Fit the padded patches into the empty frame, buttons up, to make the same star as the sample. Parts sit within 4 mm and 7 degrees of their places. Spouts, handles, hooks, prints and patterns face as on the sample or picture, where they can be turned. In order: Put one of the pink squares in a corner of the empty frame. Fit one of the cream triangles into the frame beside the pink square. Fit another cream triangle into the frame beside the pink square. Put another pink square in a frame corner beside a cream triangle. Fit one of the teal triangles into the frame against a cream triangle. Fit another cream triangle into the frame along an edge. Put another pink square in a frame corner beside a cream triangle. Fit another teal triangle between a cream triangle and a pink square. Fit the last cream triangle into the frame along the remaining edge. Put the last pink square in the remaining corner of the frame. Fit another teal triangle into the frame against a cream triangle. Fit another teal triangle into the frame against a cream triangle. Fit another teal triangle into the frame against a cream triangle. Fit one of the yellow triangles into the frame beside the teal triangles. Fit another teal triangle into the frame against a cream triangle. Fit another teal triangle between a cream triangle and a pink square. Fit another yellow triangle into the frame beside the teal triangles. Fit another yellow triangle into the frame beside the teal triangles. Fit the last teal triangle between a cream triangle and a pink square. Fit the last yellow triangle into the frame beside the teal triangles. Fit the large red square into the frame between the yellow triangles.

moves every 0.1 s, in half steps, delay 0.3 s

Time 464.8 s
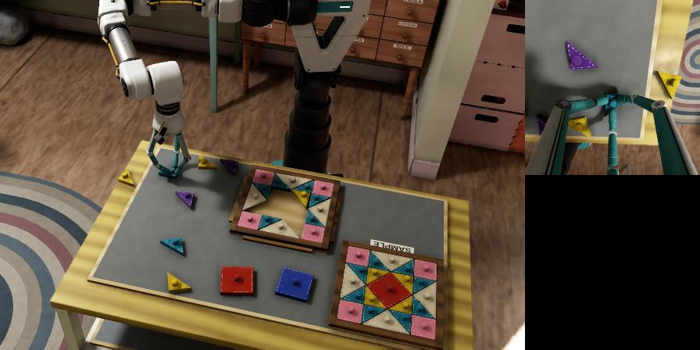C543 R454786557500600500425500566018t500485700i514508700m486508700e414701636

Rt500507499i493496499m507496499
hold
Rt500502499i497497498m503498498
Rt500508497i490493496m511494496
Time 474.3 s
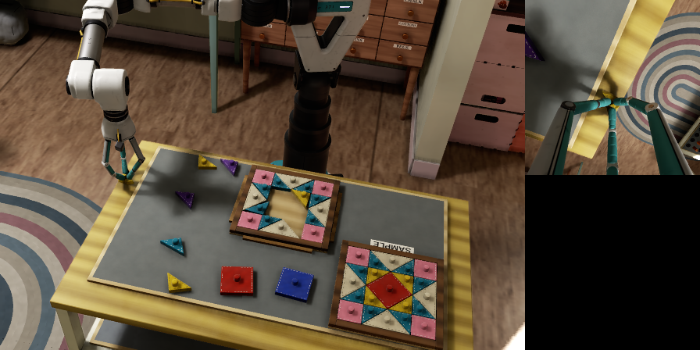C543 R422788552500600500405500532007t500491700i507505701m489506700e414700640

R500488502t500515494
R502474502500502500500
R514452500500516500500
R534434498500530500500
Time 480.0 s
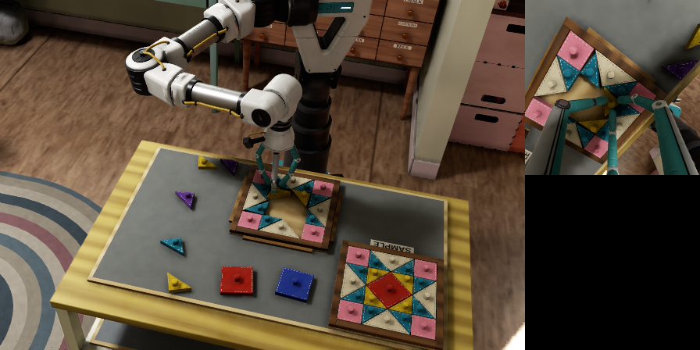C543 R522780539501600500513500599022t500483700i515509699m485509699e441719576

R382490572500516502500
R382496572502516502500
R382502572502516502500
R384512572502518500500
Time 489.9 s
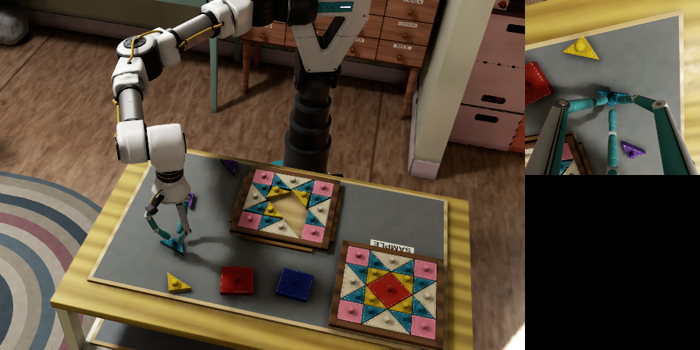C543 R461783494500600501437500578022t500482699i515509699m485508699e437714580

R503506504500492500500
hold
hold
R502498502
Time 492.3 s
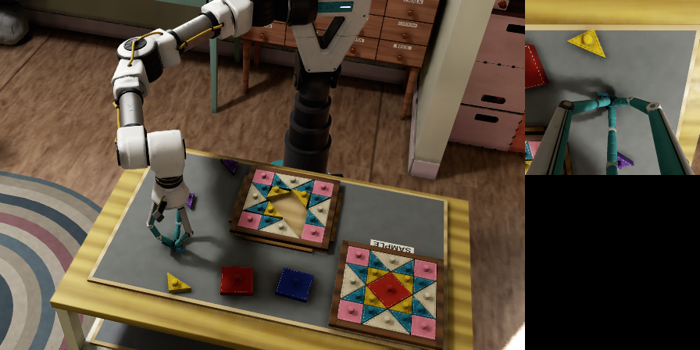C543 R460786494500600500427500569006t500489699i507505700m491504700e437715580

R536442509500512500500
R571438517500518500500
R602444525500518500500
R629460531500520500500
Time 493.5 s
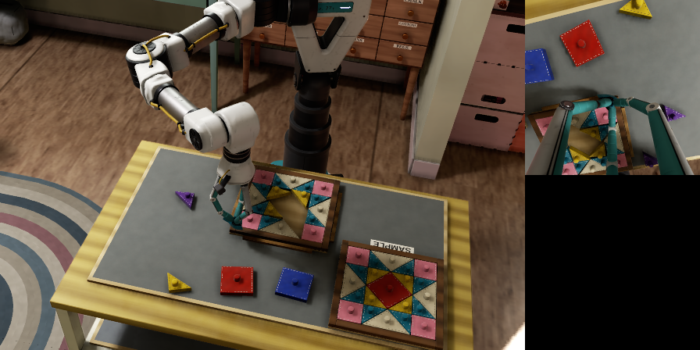C543 R500774503499600500444499583004t500491698i506505700m492504700e444713573

R635514533500518498500
R609520528500520500500
R579524520500520500500
R544522512
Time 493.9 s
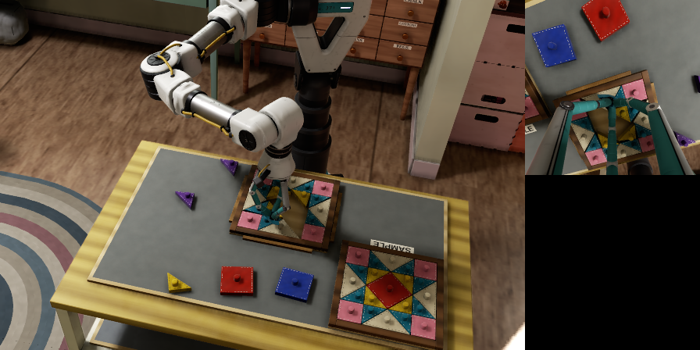C543 R522775508500600500453500588004t500491698i506505700m492504700e453715565

R521520507500508498500
hold
hold
hold
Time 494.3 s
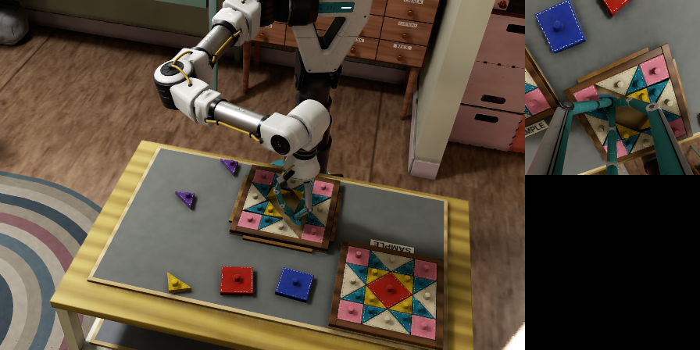C543 R535779511500600500462499592004t500491698i506505700m492504700e461717560

hold
R501508504500504500500
R500516502500506500500
R500522502500506502500
R502520498
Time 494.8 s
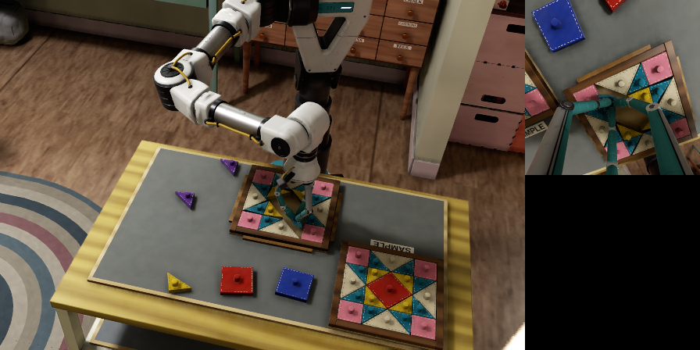C543 R535780511500600500463500593004t500491698i506505700m492504700e461718560

R503512492
R504506487
R502502488
hold
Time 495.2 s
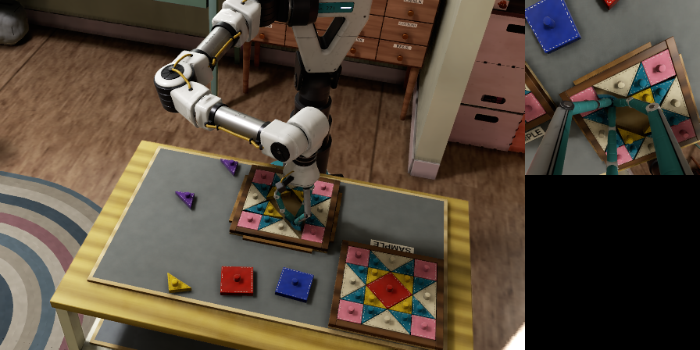C543 R535783511500600501465499594004t500491698i506505700m492504700e461720560

R502500498
hold
hold
R502498502t500512496
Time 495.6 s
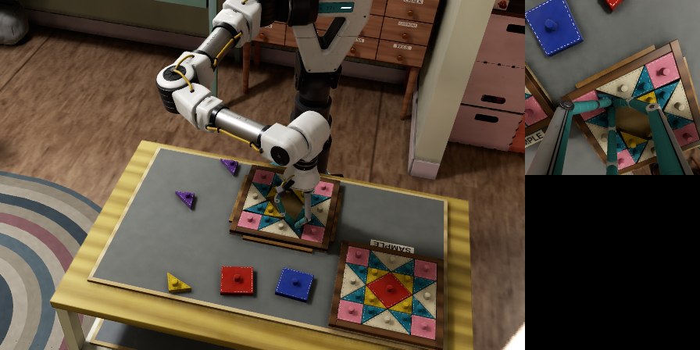C543 R535784509500600501465499594004t500491698i506505700m492504700e462720559

Rt500507497i489492494m513493494
Rt500498500i500498498m502500498
Rt500493501i508503500m494505500
Rt500493501i509504500m494505500
Rt500495501i508503500m494504500
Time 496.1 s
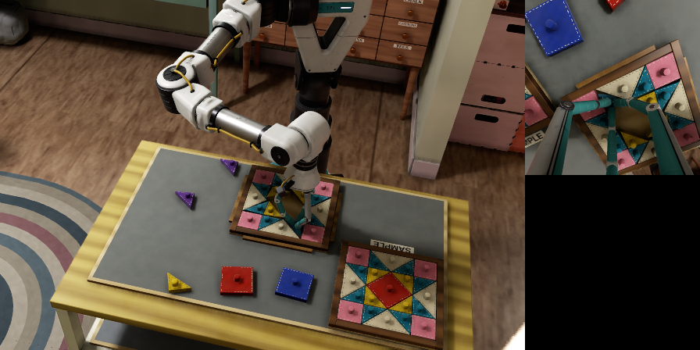C543 R535784509500600501465499594005t500491698i506505700m491504700e463720559

Ri504501500m497502500
Ri501500500m499500500
R502496502t500501500i499500500m501499500
R500484502
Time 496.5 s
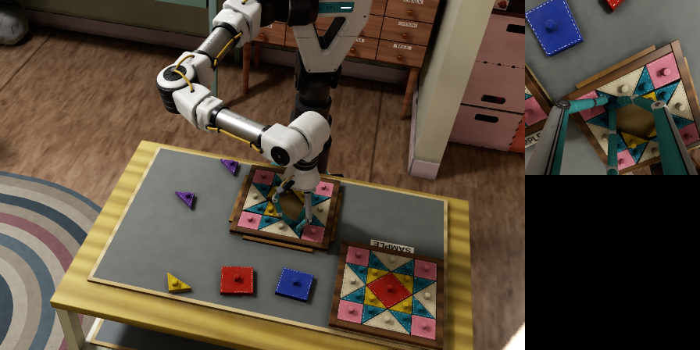C543 R535784509500600501465499594024t500482700i516509700m484509700e463720559

R496472499500502500500m501500500
R476458487500508500500
R450454470500516500500
R419458450500522500500
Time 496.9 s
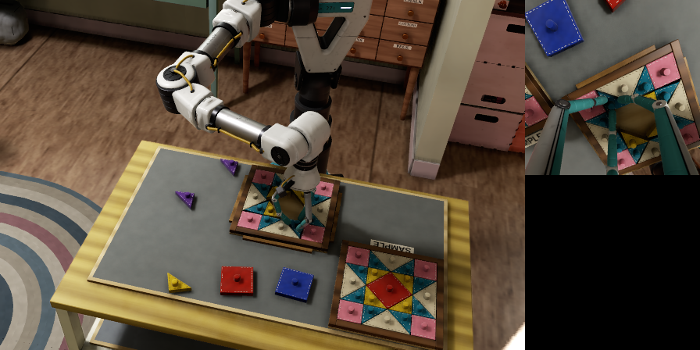C543 R535784509500600501465499594023t500482700i516509700m485509700e463720559

R397468435500526500500
R383480427500528500500
R379490425498528500500
R377494423498528500500
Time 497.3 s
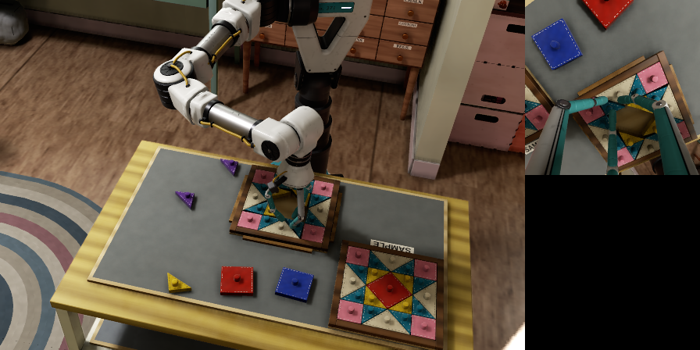C543 R527777504500600501473499596022t500483700i516509700m485509700e459716561

R379496423498526500500
R377496423498526502500
R377496423498526502500
R377496423498528502500
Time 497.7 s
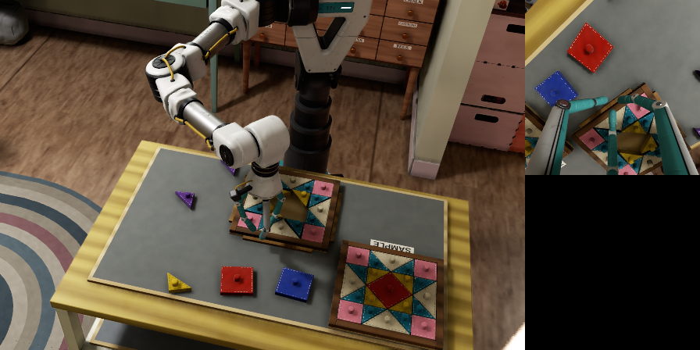C543 R510776493500600501486499599022t500483700i516509700m485509700e456715563

R379498425498528502500
R379506425498528502500
R383514425498526502500
R395530435498526502500
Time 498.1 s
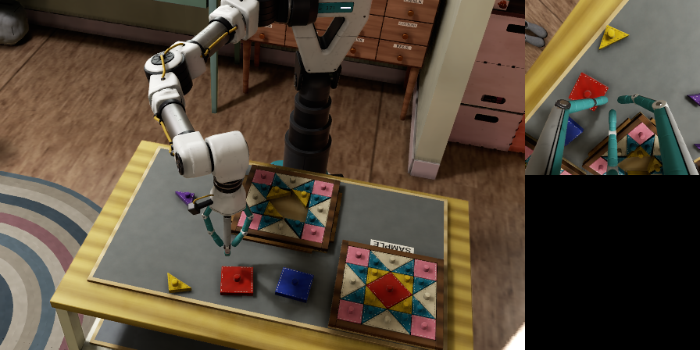C543 R490776480500600501501499600022t500483700i516509700m485509700e456712562

R412542447498526502500
R443544469498524502500
R472540488496518503500
R492528499496512503500
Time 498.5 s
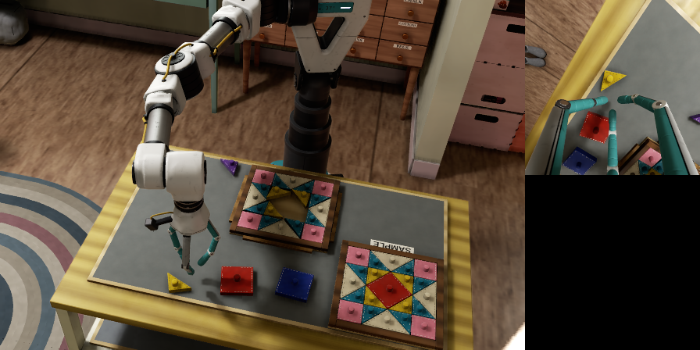C543 R472778468501600501516499599022t500483700i516509700m485509700e465709557

R499520504
hold
hold
hold
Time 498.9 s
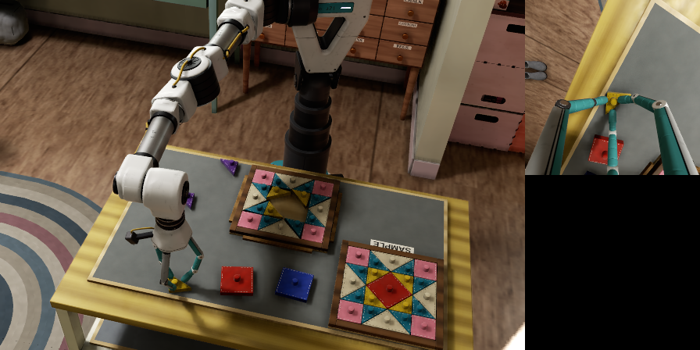C543 R464785463500600501527499596022t500483700i516509700m485509700e473710553

Ri500499500
hold
hold
R501498506500496500500i499499500
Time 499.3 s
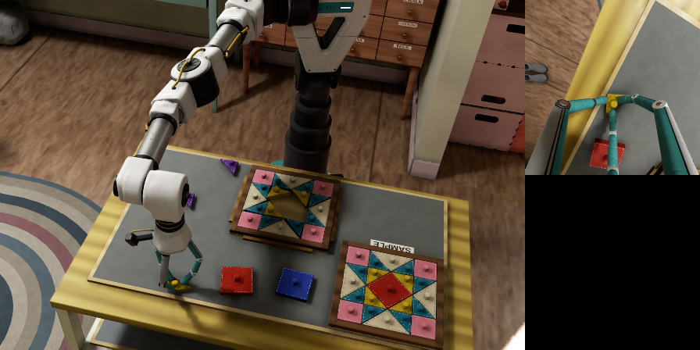C543 R464786463500600500528500596022t500483700i515509699m485509699e473710553

R499498504500492500500m499499500
hold
hold
hold
hold
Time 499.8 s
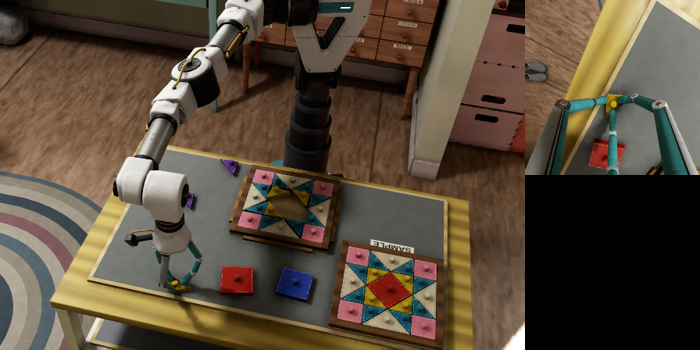C543 R464786463500600500526500596022t500483700i515509699m485509699e473710553

Ri501500500
hold
Rt500506499i496497500m504498500
Ri496497500
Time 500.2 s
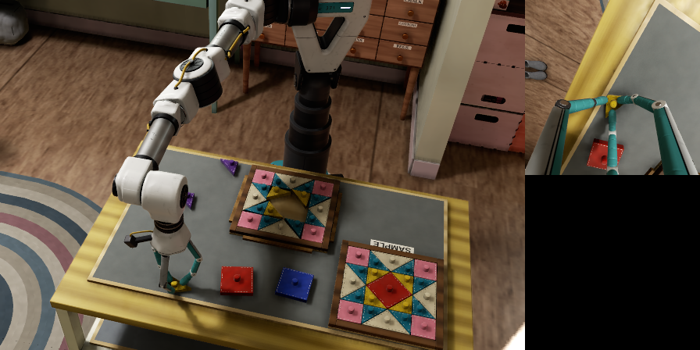C543 R463786462500600500525500597022t500483700i514509699m485508699e474710552

Rt500506500m504498500
Rt500504500i496497500m505498500
Rt500505500i495497500m505497500
Rt500506500m505497500
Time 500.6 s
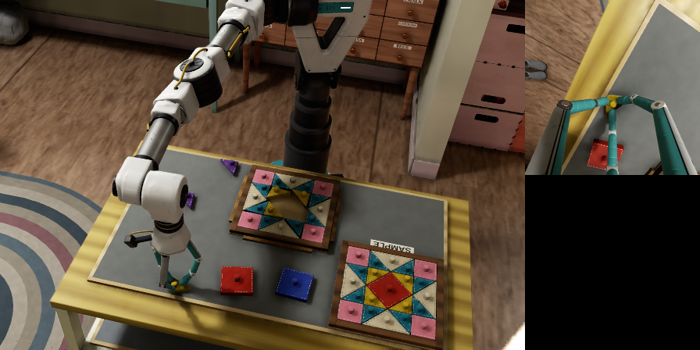C543 R463786462500600500525500597016t500487699i513508700m486508700e474710552

Ri494496499m506497499
Rt500506500i494495499m507496499
Rt500508499i494495499m507496499
Rt500504498i497496498m504498498
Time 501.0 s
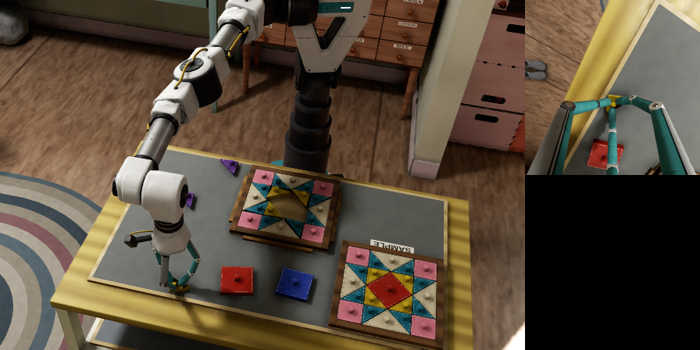C543 R463786462500600500525500597011t500491700i511508701m488506701e474710552

Rt500510496i489492495m511494495
Rt500515494i482488492m518490492
Rt500518493i478485491m522487491
hold
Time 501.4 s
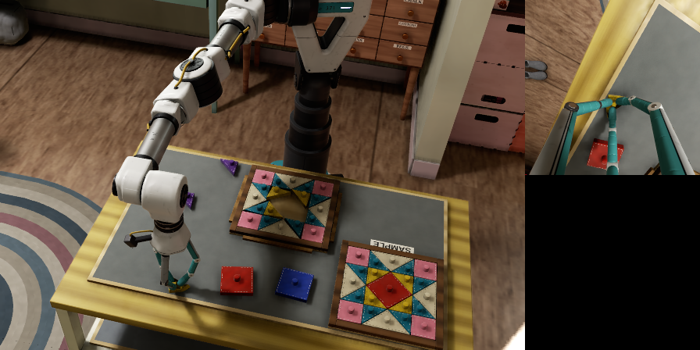C543 R463786462500600500525500597009t500493701i510508701m489506701e474710552

R503492506
R503482506
R509466509500492500500
R525446519500480500500
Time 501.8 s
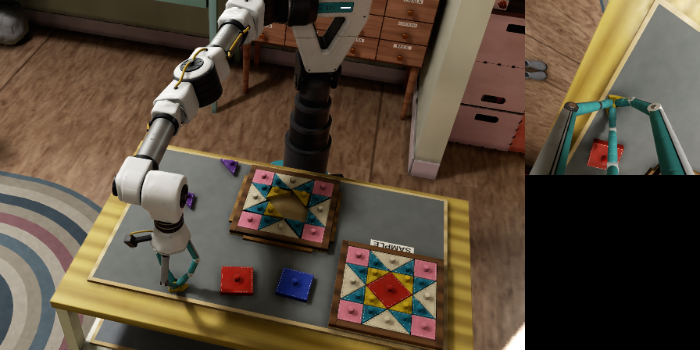C543 R463786462500600500525500597004t500495700i507508700m491505700e474710552

R547436534500470500500
R572440555500464500500
R592452573500462500500
R608468585500460500500
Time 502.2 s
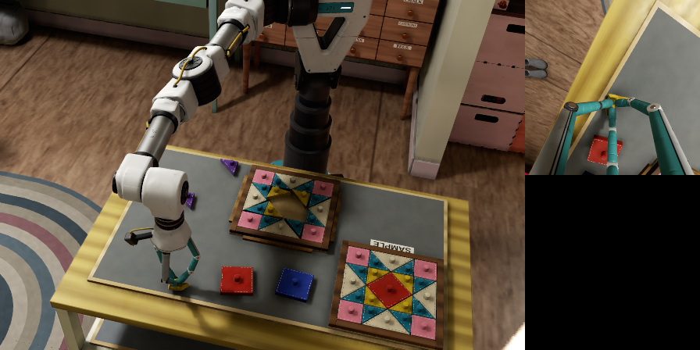C543 R464783463500600500521500598004t500495700i506508700m491505700e473709553

R619480591500460500500
R625490594502458500500
R628494596502458498500
R627498594502458498500
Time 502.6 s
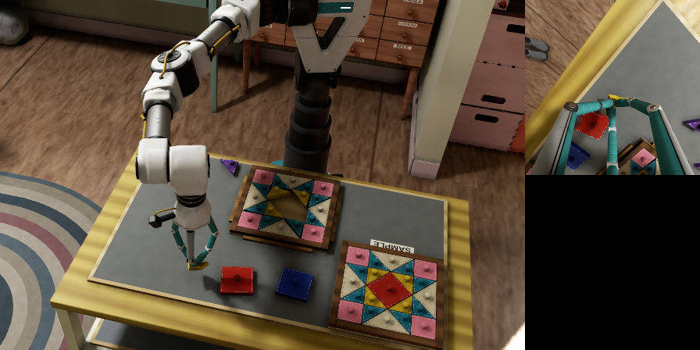C543 R476775472499600500501500600004t500495700i506508700m491505700e459710560

R627496594502458498500
R627496594502458498500
R627498594502458500500
R625498594502458500500e515506490
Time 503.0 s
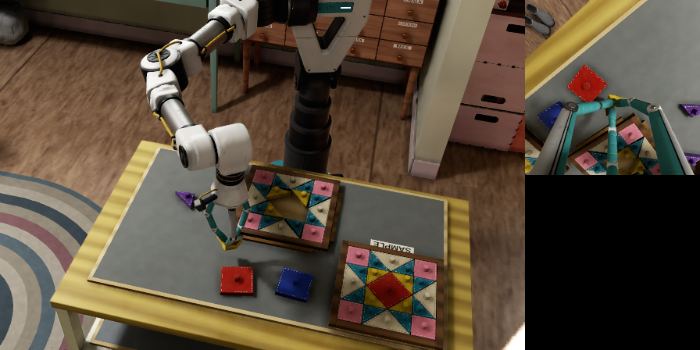C543 R496774486499600499479501598004t500495700i506508700m491505700e453712564

R625502592502458500500
R623506591502458500500
R614514584502458500500
R592522569502458498500
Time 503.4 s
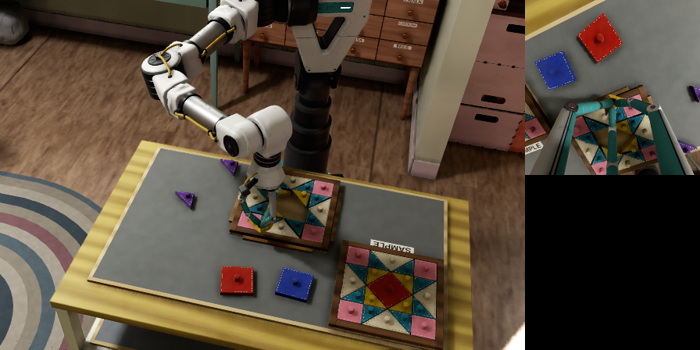C543 R515774501499600499457500590004t500495700i506508700m491505700e454714564

R565524550502460498500
R536524530500472498500
R518520516500482500500
hold
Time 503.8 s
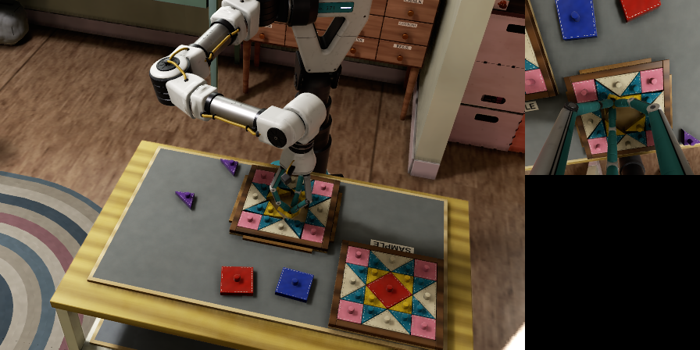C543 R534776514499600500437500578004t500495700i506508700m491505700e460716560

hold
hold
hold
R503502506500488500500
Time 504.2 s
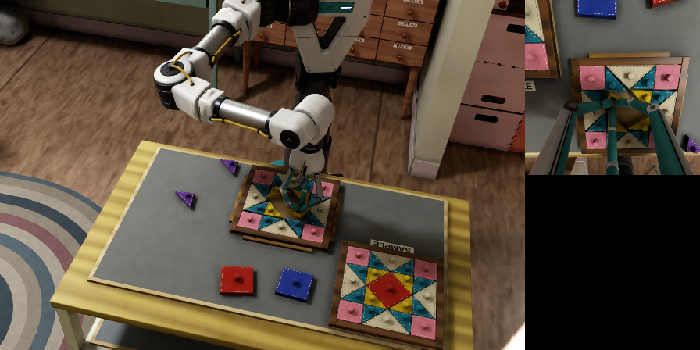C543 R538779517500600500428500569004t500495700i506508700m491505700e461718560

R505506509500478500500
R505510509500478500500
R505512507
R503514504
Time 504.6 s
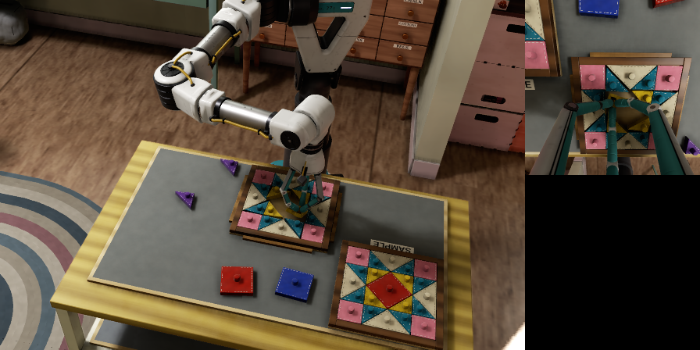C543 R538780518500600500426500567004t500495700i506508700m491505700e461718560

R502514502
R500512498
R499508494
hold
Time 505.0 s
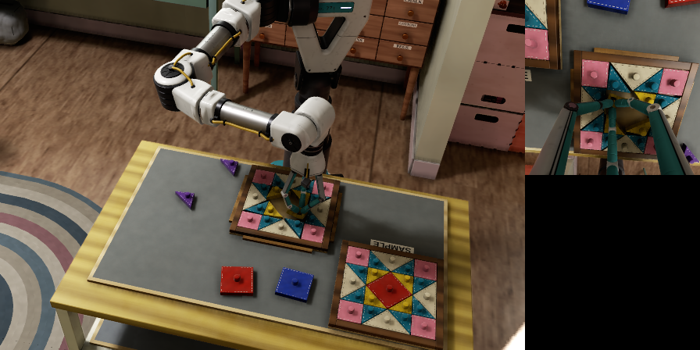C543 R539782518500600500421500561004t500495700i506508700m491505700e461719560

hold
R502500500
hold
hold
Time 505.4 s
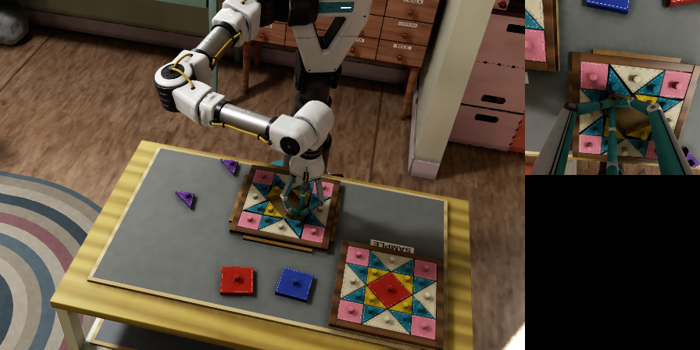C543 R538784517500600500421500561004t500495700i506508700m491505700e461719560

hold
Rt500516494i483486491m520489491
Rt500509496i489489494m514492494
Rt500497498i500496497m503499497
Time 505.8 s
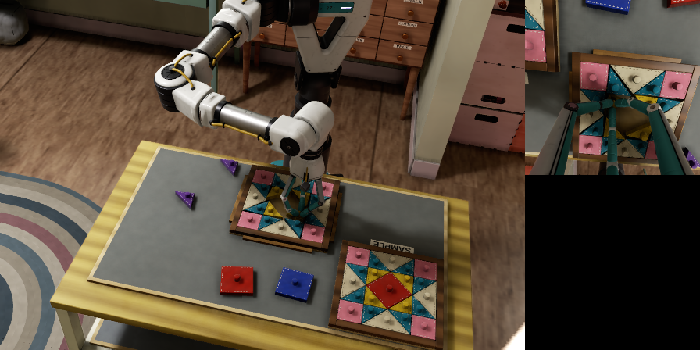C543 R538784517500600500421500561004t500495700i506508700m491505700e461719560

Rt500489500i508500499m495503499
Rt500489500i508502499m494505499
Rt500491500i507503500
Rt500497500i504502500
Ri501500500
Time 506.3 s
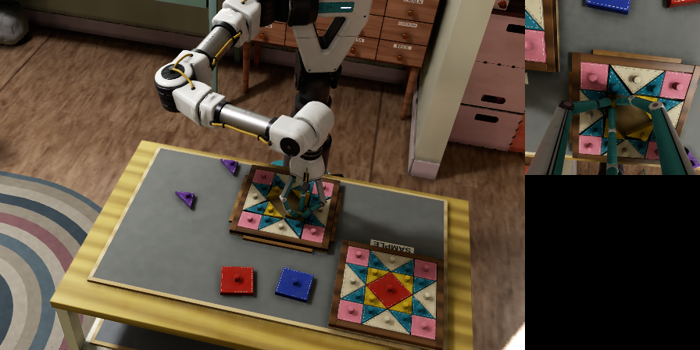C543 R538784517500600500421500561013t500487699i512507699m488506699e461719560

R500496502i499500500
R500486502m501499500
R503476504
R503462504
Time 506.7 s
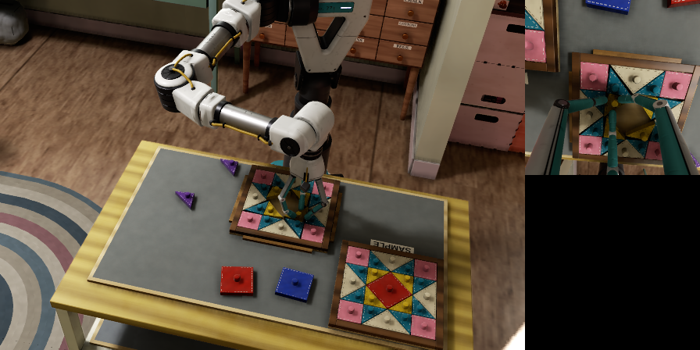C543 R538784517500600500421500561024t500482699i516509699m484509699e461720560

R503456504
R502458502
R502466502
R502478502
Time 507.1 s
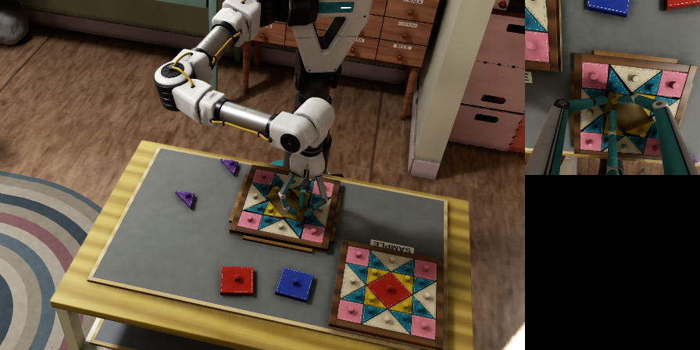C543 R538781517500600500421500561022t500482699i515509699m485508699e461718560

hold
hold
hold
hold
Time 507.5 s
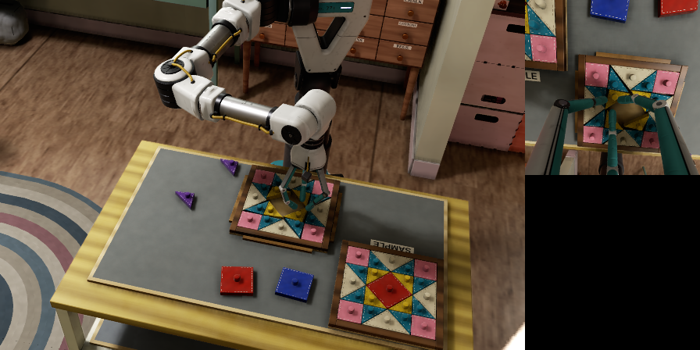C543 R538776517500600500421500561022t500482699i515509699m485508699e461716559

R498516502500508500500
R496534503500514500500
R496546503500518500500
R498544502500516500500
R500532502
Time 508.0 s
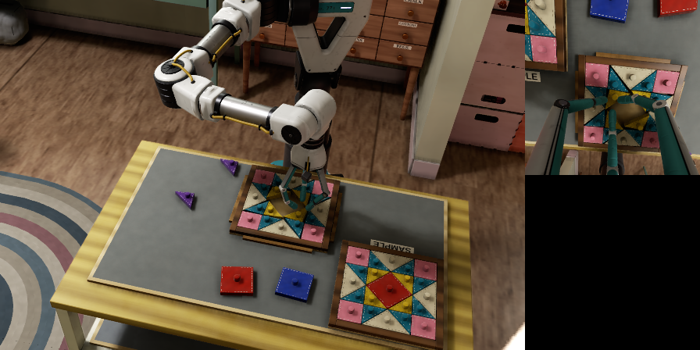C543 R538776517500600500422500562022t500482699i515509699m485508699e461716559

R502522502
hold
hold
hold
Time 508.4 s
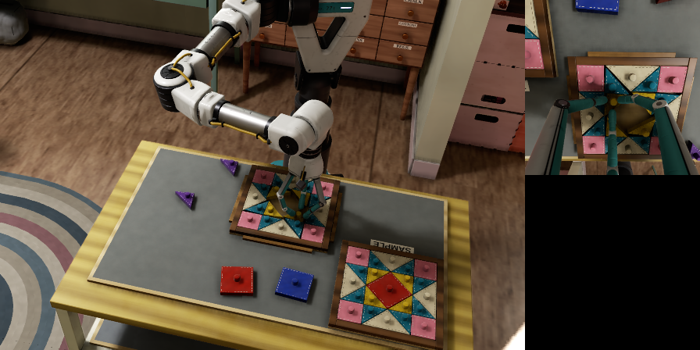C543 R538783517500600500427500568022t500482699i515509699m485508699e461719560

hold
Rt500505500i497498500m503498500
hold
Rt500505500i497498500m503498500
Rt500505500i496498500m504498500
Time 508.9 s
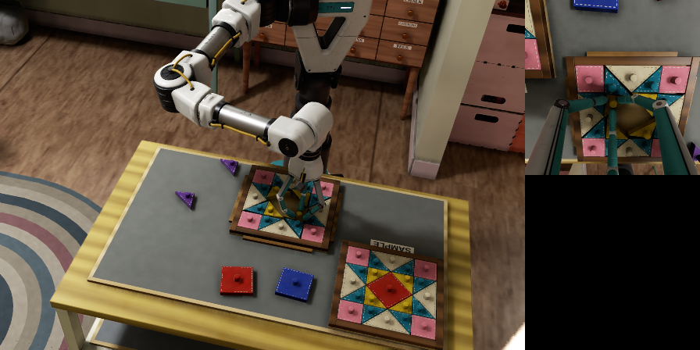C543 R538784517500600500427500568022t500482699i515509699m485508699e461720560

Rt500505500
Rt500505500i496497500m504498500
Rt500506500i495497500m505498500
Rt500506499
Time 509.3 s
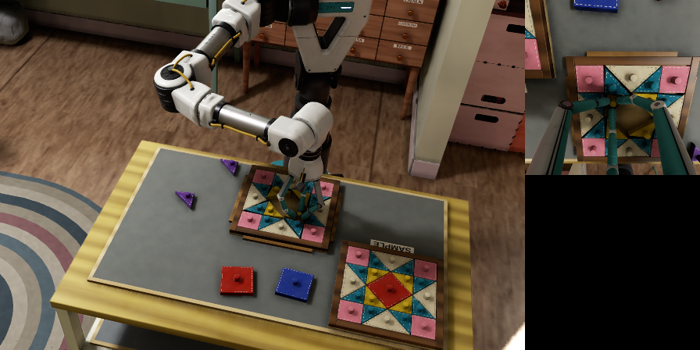C543 R538784517500600500427500568013t500489700i513508700m488507700e461720560

Rt500507499i494496499m506497499
Rt500508499i493495499m507496499
Rt500502499
Rt500506498i493495497m507496498
Rt500513495i486490493m514492494
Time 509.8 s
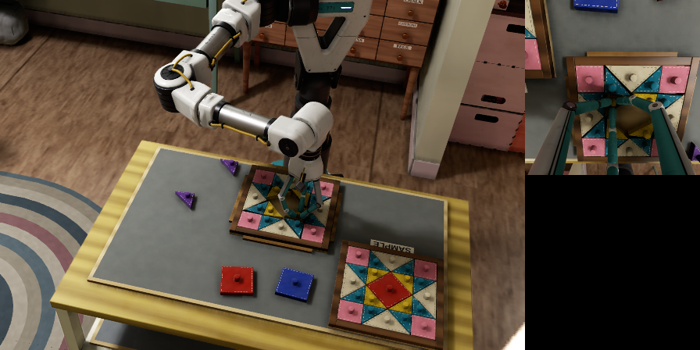C543 R538784517500600500427500568010t500492700i512508701m489507701e461720560

Rt500518493i480487490m520488490
Rt500518493i479487491m521488490
R500496502
R502494502
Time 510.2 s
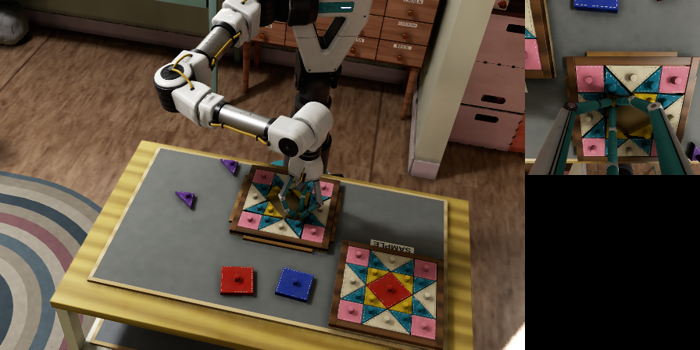C543 R538784517500600500427500568006t500494700i509507700m491506701e461720560

R504492501498496500500i481486491
R506494501498490500500
R506496501500488500500
R506500501500488500500
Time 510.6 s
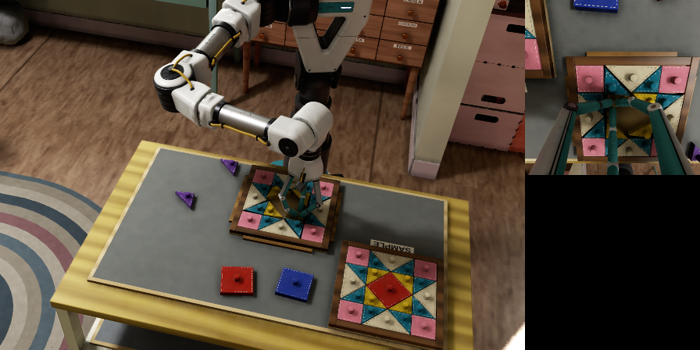C543 R538784517500600500427500568004t500495700i507507700m492505700e461720560

hold
R502502502
R502500502
hold
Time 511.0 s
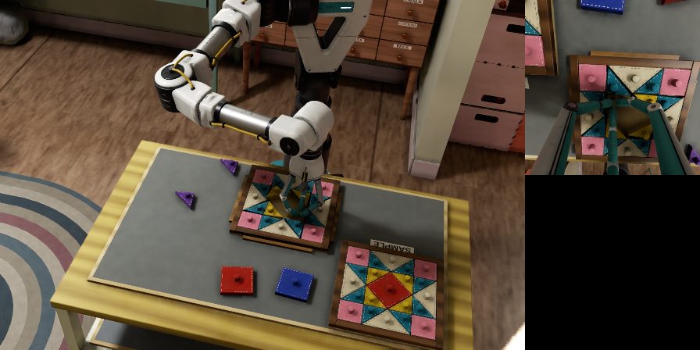C543 R538784517500600500424500564004t500495700i507507700m492505700e461720560

hold
Ri482487491m519488491
Rt500510496i488490494m513492494
Rt500497498i499496497m502498497
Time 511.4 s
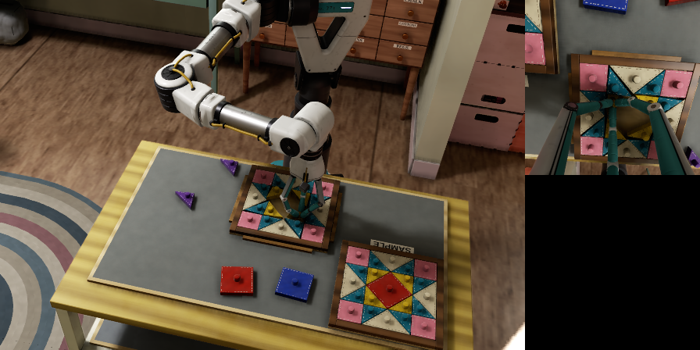C543 R539784517500600500422500563004t500495700i507507700m492505700e461720560

Rt500489499i507501499m494503499
Rt500489500i508502500m494504500
Rt500491501i506503501m494504501
R502496502t500497501i504502501
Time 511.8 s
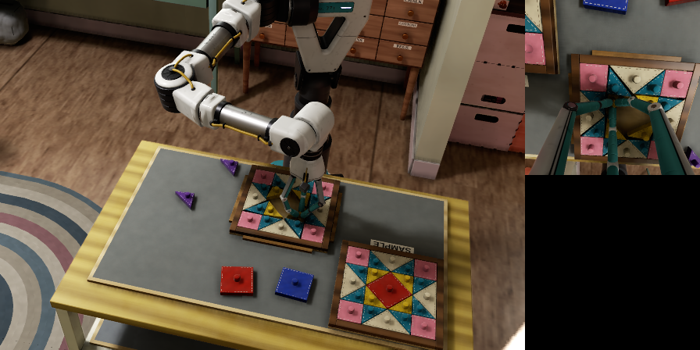C543 R539784517500600500422500563006t500493700i508507700m491505700e461720560

R502488502t500501500m499500500
R500478502t500501500i499500500
R500464502
R500456502m501500500
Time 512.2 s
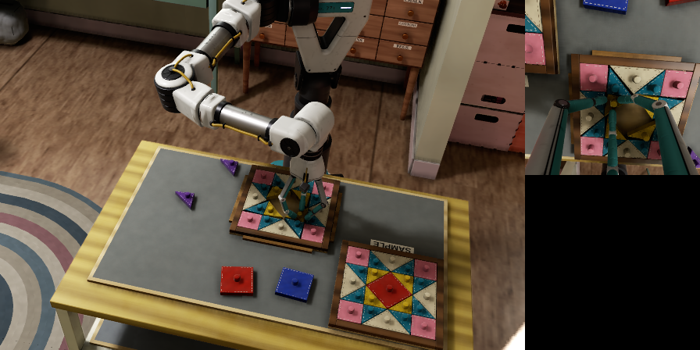C543 R539784517500600500422500563024t500482700i517509700m484509700e461720560

R502458502
R502466502
hold
hold
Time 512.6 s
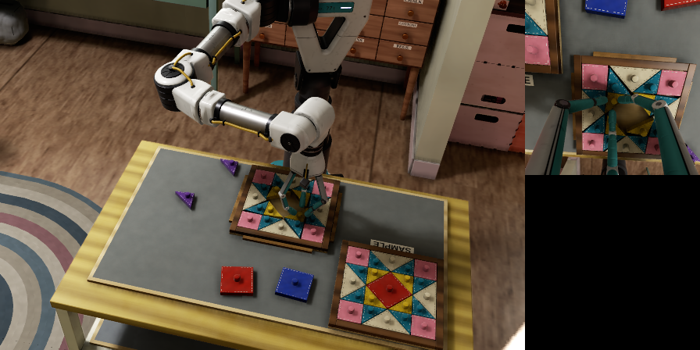C543 R538780517500600500422500563023t500482700i516509700m484509700e461718560

hold
hold
R499498492500514500500
R494498483500528500500
